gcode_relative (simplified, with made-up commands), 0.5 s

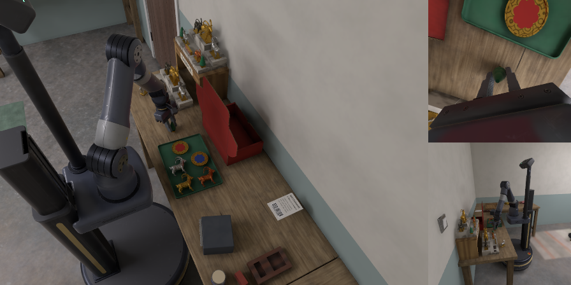R 364 252 27, 14 -20 -97, -82 -58 0, 29. Base. Camera 122 -691 1147, 27 55 -79, 91 -42 2

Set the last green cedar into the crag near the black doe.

G91 G1 X-19.5 Y57.7 Z21.4 A-0.1 B0.7 C11.1 S0.0
